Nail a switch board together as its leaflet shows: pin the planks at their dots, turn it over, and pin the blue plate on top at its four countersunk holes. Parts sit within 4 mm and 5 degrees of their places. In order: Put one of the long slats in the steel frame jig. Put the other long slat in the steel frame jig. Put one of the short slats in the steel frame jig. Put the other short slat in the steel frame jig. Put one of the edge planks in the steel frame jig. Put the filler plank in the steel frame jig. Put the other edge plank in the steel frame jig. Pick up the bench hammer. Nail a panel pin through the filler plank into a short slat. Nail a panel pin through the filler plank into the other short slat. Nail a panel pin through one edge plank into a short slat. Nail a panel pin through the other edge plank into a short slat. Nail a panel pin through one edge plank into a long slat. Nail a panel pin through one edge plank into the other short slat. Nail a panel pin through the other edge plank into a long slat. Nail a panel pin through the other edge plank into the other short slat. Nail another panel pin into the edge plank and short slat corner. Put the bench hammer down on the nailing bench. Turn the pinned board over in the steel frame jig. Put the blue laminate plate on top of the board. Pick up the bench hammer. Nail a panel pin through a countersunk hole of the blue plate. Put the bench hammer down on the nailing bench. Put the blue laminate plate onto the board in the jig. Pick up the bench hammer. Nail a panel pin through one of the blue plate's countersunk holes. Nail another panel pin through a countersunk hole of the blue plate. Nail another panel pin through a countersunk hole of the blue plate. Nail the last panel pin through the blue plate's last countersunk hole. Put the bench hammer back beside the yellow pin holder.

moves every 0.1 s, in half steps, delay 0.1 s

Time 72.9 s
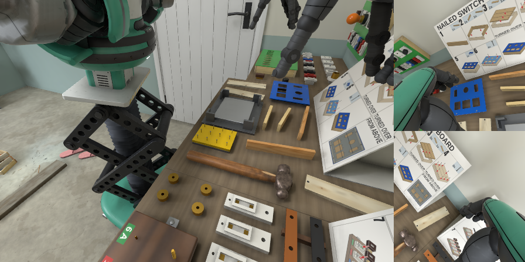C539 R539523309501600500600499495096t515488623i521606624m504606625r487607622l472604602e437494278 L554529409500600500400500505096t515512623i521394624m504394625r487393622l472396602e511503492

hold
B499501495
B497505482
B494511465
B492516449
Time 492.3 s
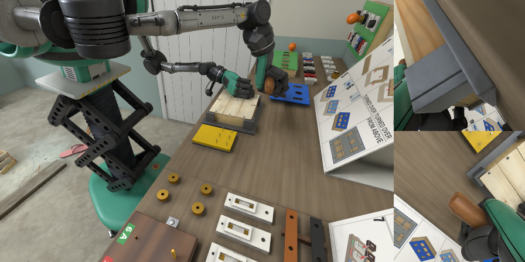C539 R564563369588542480461590519000t519565598i521542563m505538564r492537561l480534559e456517347 L552586411598517489512496599000t517461606i519450608m506456569r490459561l479461556e444582494

R525506528520510494500
R509502508512504497500 L500504500503500499500
Ri500501500m500501500r498502498
Rm500502500r497503498
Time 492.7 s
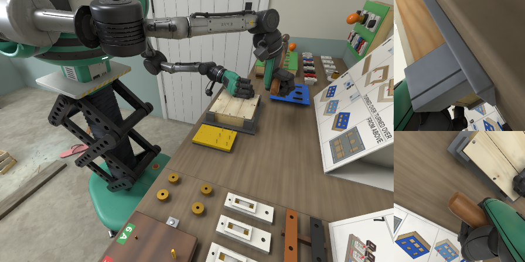C539 R570566376588542476467588534000t519564598i521542563m505539564r492536560l480534559e459520359 L552586412598517488512496599000t517461606i519449608m506456569r490459561l479461556e444582494

Rm501502500r496503498
R499496502i499499500
R495492498504498500500i499498499r498502495
R472478479491488505500i499497499m501500499r500502494
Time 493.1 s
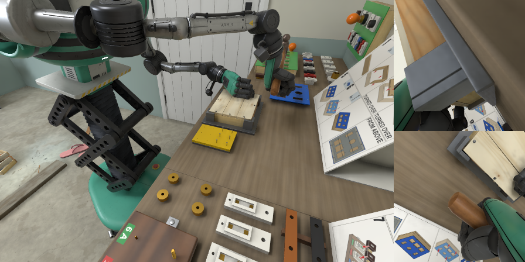C539 R571566376588542476467588534000t519565598i521543563m506541564r488537562l479534559e459520359 L552585412598517488513495599000t517461606i519449608m506456569r490459561l479461556e444582494

R448464460479478508500
R435458450475474513500
R439462454477478512500e478468429
R462474472488486508500
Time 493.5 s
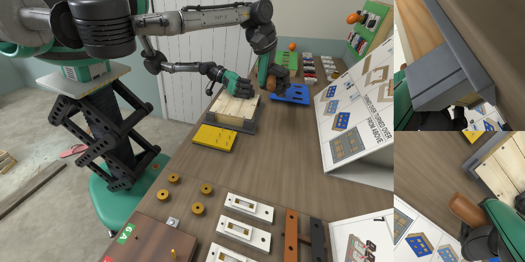C539 R562560370588542481460590516000t519565598i520542563m506541564r489537561l479533559e455516345 L552585412598517488513495599000t517461606i519449608m506456569r490459561l479461556e444582494

R486506487
R493604482
R490672472 L500506500
R493558490e501524498
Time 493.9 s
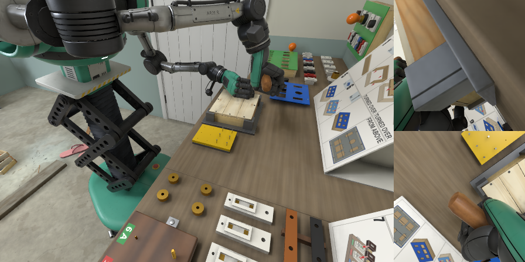C539 R558564365589543483457590506000t519565598i520542563m506541564r489537561l479533559e453517339 L552585412598517488512495599000t517461606i519449608m506456569r490459561l479461556e444582494

R506378520e512440507
R507352525i501500500m499499500r502502497e513430510
R505446519508502501500m498498500r503503495e511480514
R534520526523514497500i501499500e523520543
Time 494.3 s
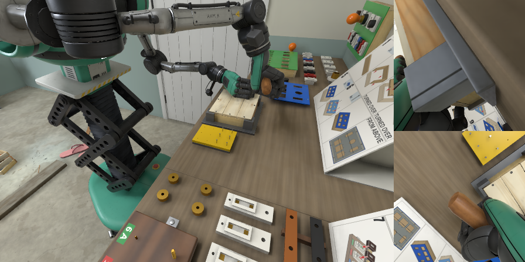C539 R558559366589543483457590507000t519565598i520542563m506541564r489537561l479533559e453514340 L552585412598517488513495599000t517461606i519449608m506456569r490459561l479461556e444582494

R567532547537524490500i501498499r502502494e536530583
R570526555540526489500r501501493e535526596
R551518544532520492500i500497499m502500499r499501492e525518583
R526510525520510494500e513510545
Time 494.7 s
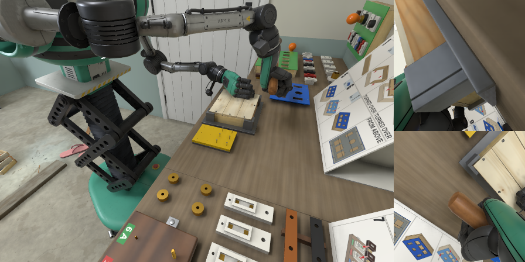C539 R568564373588543479463589526000t519565598i521542563m504540564r492537561l480534559e458518354 L552586412598517488513495599000t517461606i519449608m506456569r490459561l479461556e444582494

Re504504515
hold
hold
R500496500506500501500
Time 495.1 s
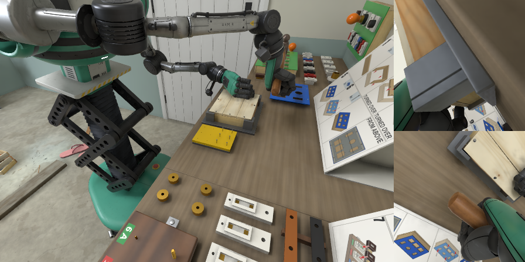C539 R571566376588542477467588534000t519565598i521542563m506540564r491536560l480533559e459519360 L552585412598517488512495599000t517461606i519449608m506456569r490459561l479461556e444582494

hold
hold
hold
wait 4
R472478475493490506500
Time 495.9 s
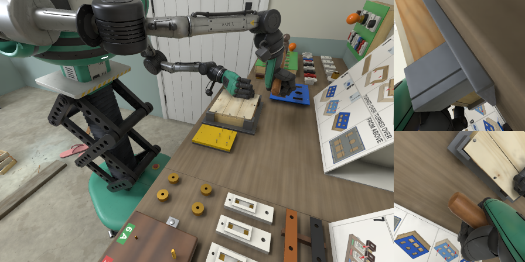C539 R571566376588542477466588534000t519565598i521542563m506540564r491536560l480533559e459519360 L552586412598517488513495599000t517461606i519449608m506456569r490459561l479461556e444582494

R443458451480480511500
R428450436474474515500
R434456445478476515500
R461472465489486510500
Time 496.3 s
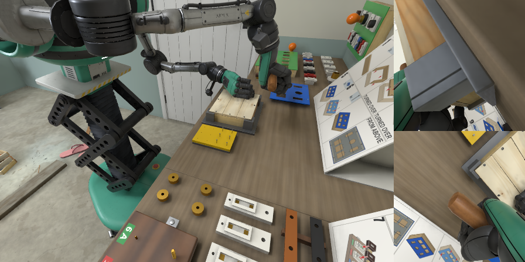C539 R562560368588544481459589517000t519565598i521542563m506540564r491536560l480533559e455516346 L552586412598517488513495599000t517461606i519449608m506456569r490459561l479461556e444582494

R484506486
R494614493
R491686490e498580504
R495560496e503522499
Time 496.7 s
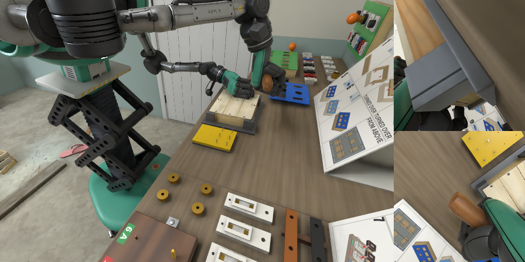C539 R557564364587546483455589508000t519565598i521542563m506540564r491536560l480533558e453517340 L552585412598517488512495599000t517461606i519449608m506456569r490459561l479461556e444582494

R506366507e508438497
R504348511i499500500m499501500r498503498e507434499
R503450512508502501500e506480507
R535532530521512496500r498504499
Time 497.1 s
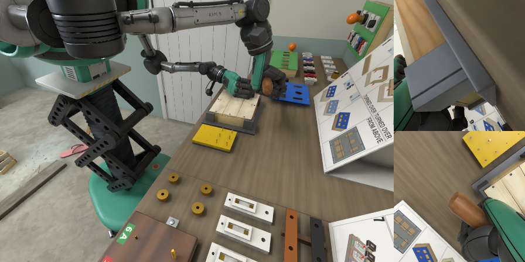C539 R557558364587546483455589508000t519565598i521542563m505540564r491536560l480533558e453514340 L552585412598517488513495599000t517461606i519449608m506456569r490459561l479461556e444582494

R572538555537524490500i499500499r498503497
R577528564540526489500i499499499m501500500r499502496
R556520553532520492500r500502494
R529508528520510494500
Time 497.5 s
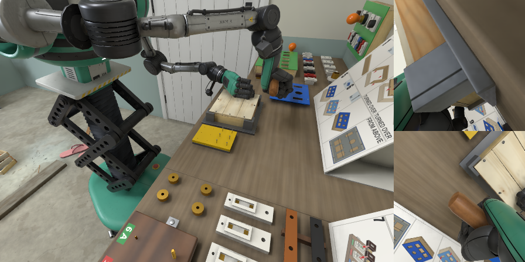C539 R568566372586546479460588528000t519565598i520542563m505541564r489537562l479533559e458519355 L552586411598517488513495599000t517461606i519449608m506456569r490459561l479461556e444582494

hold
hold
hold
hold
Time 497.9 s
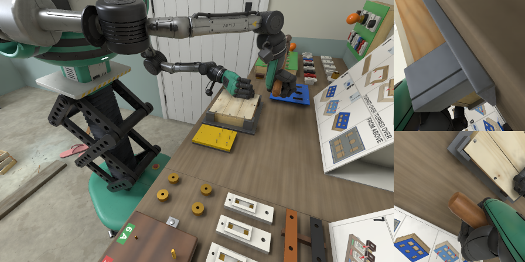C539 R572567375587545478464587535000t519565598i520542563m505540564r490537561l480533559e460519363 L552585412598517489512495599000t517461606i519449608m506456569r490459561l479461556e444582494

hold
R474482484494490504500
R448468464481480509500
R432460451473476512500
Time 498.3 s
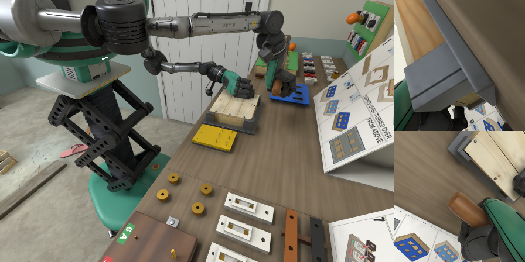C539 R570566375587545479463587532000t519565598i520542563m505540564r490537561l480533559e459519360 L552586412598517488513496599000t517461606i519449608m506456569r490459561l479461556e444582494

R435462454475478513500
R456472472484484511500e486474452
R480494487
R489578484
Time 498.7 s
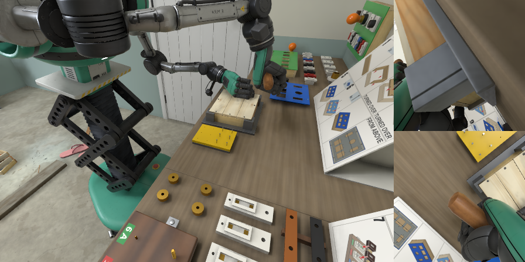C539 R558559367587547483454588508000t519565598i520542563m505540564r490537561l480534559e454515343 L552585412598517488513495599000t517461606i519449608m506456569r490459561l479461556e444582494

R484664471
R492584483
R509406515e511456509
R512352527
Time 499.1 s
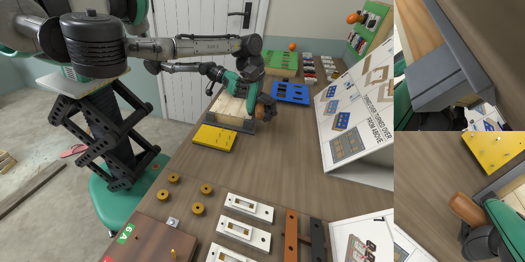C539 R556578363586548483452588508000t519565598i520542563m505540564r490537561l479533558e453523341 L552586411598517488512495599000t517461606i519450608m506456569r490459561l479461556e444582494

R505426519506500501500
R528512521519512497500i501500500r500501497
R566532540534524491500i502499500r501502496
R575532553540526489500m500499499r501502494 Lt501498499
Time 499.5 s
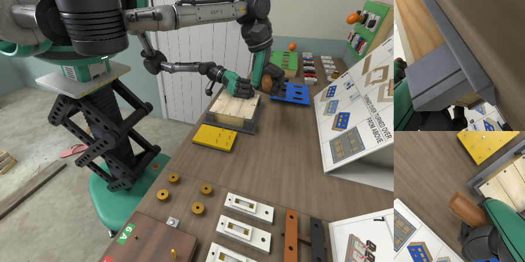C539 R559561367586547482454588511000t519565598i520542563m505540564r490537561l480533558e455516345 L552586412598517489512495599000t517460606i519449608m506456569r490459561l479461556e444582494

R560524548534522491500i501498500
R534512528522512494500i500497499r500501493
R512504512512504497500r500501492
hold
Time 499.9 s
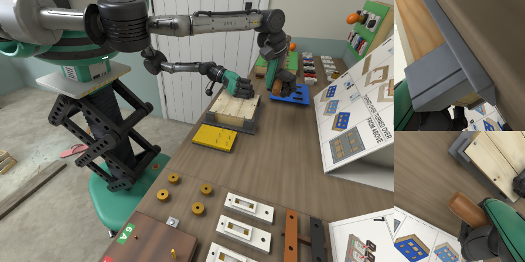C539 R572567376586547478462586534000t519565598i521542563m505540564r491537561l480533558e460519367 L552586412598517488513496599000t517461606i519449608m506456569r490459561l479461556e444582494

hold
Lt500498499
Lt500499500i500501500
Lt500501500i500499500
hold
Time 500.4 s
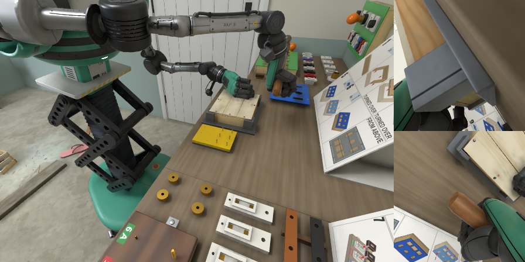C539 R572567376586546478463586534000t519564598i521542563m505540564r491536560l480533558e460519367 L552586412598517488512495599000t517461606i519449608m506456569r490459561l479461556e444582494

Lt500503500i500498500
Lt500503500i499497500
Lt500505500i499494500
Lt500507501i498488500m500500502r500500502l500500502
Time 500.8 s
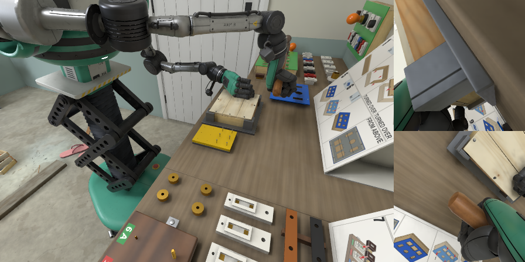C539 R572567376586546478463586534000t519564598i521542563m505540564r491536560l480533558e460519367 L552586412598517489512495599000t517463606i519448608m506456569r490459561l479461556e444582494

Lt500504500i498487500m500501503
Li499489500m500501503
Li499494500m500500502r500500502l500500502
Lm500500502
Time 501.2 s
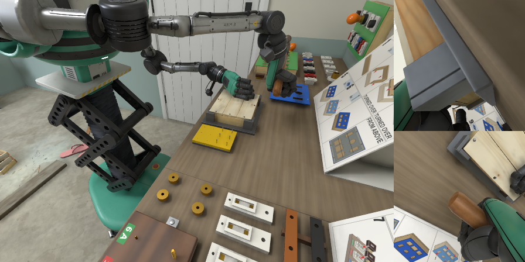C539 R572567376586546478463586534000t519564598i521542563m505540564r491536560l480533558e460519367 L552586412598517488512495599007t517468607i518436607m506457572r490459563l479461558e444582494

Li500499501m500499502
L498500499i500501501r500501501
L497494501i500502501
L483488504i500503500
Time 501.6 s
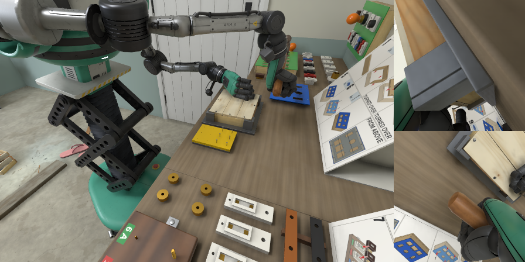C539 R572567376586546478463586534000t519564598i521542563m505540564r491536560l480533558e460519367 L552586412598518488513495599008t517468606i517434608m506456574r490460565l479461559e444582494

L466482509
L455466524497496497500i500503500
L456446542493494495500
L465438550493492495500i500502500
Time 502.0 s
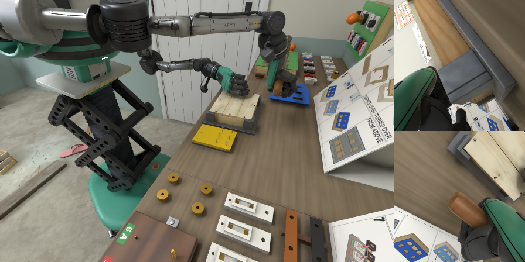C539 R572567376586546478463586534000t519564598i521542563m505540564r491536560l480533558e460519367 L545581415598516490511496599007t517468606i518437608m506456574r490460566l479461559e439583496

L473444547495492496500
L481456538497494497500e469500506
L486466527497494497500e477500503
L492480514e487502501
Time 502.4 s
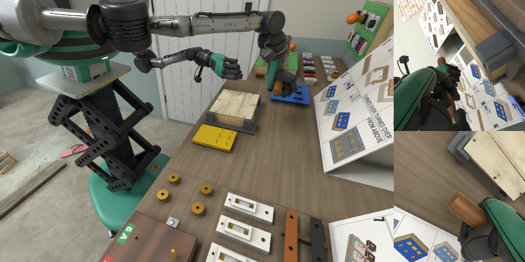C539 R572568376586546478463586534000t519564598i521542563m505540564r491536560l480533558e460519367 L540570424599514493507499600006t517468606i518438608m506456574r490460566l479461559e431582500

L496490505e494500499
L499498502e498500499
hold
hold
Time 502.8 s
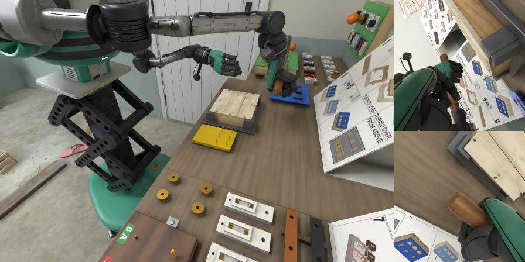C539 R572567376586546478463586534000t519564598i521542563m505540564r491536560l480533558e460519367 L540568425599513495505500600006t517468606i518438608m506456574r490460566l479461559e429582500

R490488487506486501500
R483478475506470501500
R476468459506458501500
R475466458506452501500
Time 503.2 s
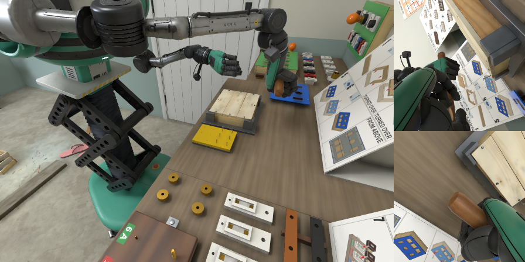C539 R570565374588546489458586529000t519564598i521542563m505540564r491536560l480533558e459519359 L540569425599513495505500600006t517468606i518438608m506456574r490460566l479461559e429582500

R477468464506456501500
R481474474506464501500
R489484486505480502500
R495502491501492503500
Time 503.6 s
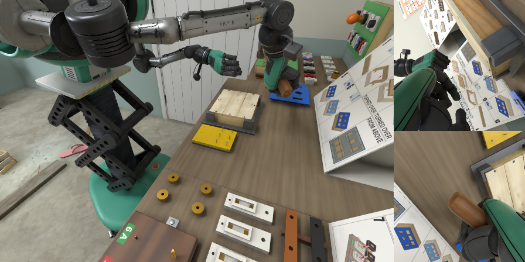C539 R566560368588545514453587516000t519564598i521542563m505540564r491536560l480533558e455520346 L540568425599513495505500600006t517468606i518438608m506456574r490460566l479461559e429582500

R500558491484500502500
R501618487464502502500
R502656486454500502500
R505650485454500502500
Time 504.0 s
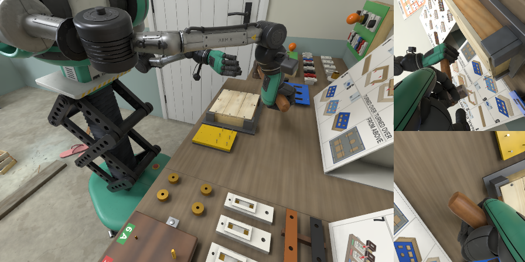C539 R567575365588548507452588500000t519564598i521542563m505540564r491536560l480533558e456523348 L540569425599513495505500600006t517468606i518438608m506456574r490460566l479461559e429582500

R498558495484502502500
R493444506519502502500i499501500m500501500r499504499e499474467
R493362510541502501500i498501499m501502499r498504500l500503494e492446429
R494338515552500501500i498502499r498505501l501501494
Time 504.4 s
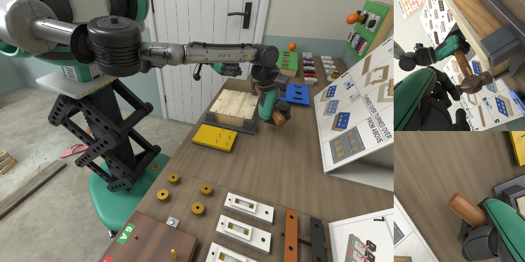C539 R567580365587549504452587497000t519565598i521541564m505540564r490536561l480533558e456527353 L540569425599513495505500600006t517468606i518438608m506456574r490460566l479461559e429582500

R493408512532500501500i499501498m501503499
R499526497496500500500m501502498r499503497
R502626490464500502500i501501497r500502494
R506652485454500502500
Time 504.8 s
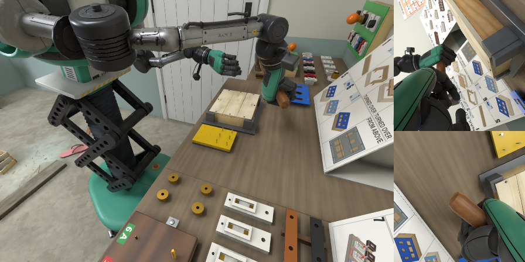C539 R566572366588548509452588505000t519565598i520542563m506540564r489538562l480533558e455522347 L539568425599513495505500600006t517468606i518438608m506456574r490460566l479461559e429582500

R505614489462500501500
R496508500499500502500i500499500m499500500r501501495 L497498501
R492410509530500500500m499499500r501502494e495466446
R494356513544502500500i500498499m498499499r501502493l500502493e491446431
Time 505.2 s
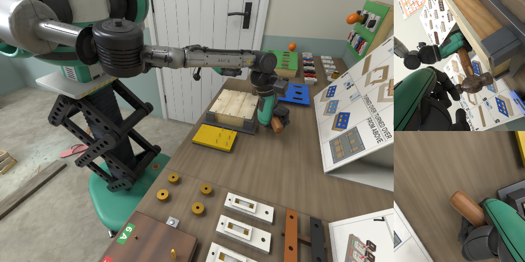C539 R567585364587549503451587493000t519565598i521542564m505540564r490536561l480532557e457529356 L540569425599513495505500600006t517468606i518438608m506456574r490460566l479461559e429582500

R495346515548502499500l501501493e494448449
R494434508523500501500i500499498m500500498r500501493e500480480
R500542496488498501500i500499497m501501498
R503628488462498501500i500501500m502501500r499503498
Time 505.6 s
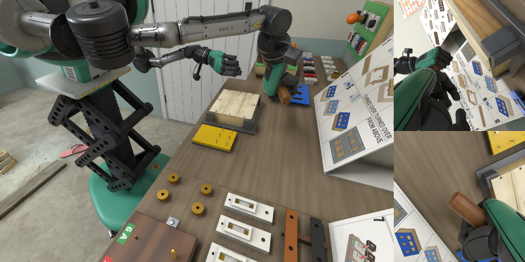C539 R566566366587547512452587510000t519565598i521541563m504539564r491535560l480531556e455521346 L539568425599513495505500600006t517468606i518438608m506456574r490460566l479461559e429582500

R506642485456500500500m502502500
R503616488465500500500i500502499r498504499
R497514501497500501500m501502499
R492422508526502500500i499500497m501502498r499503497
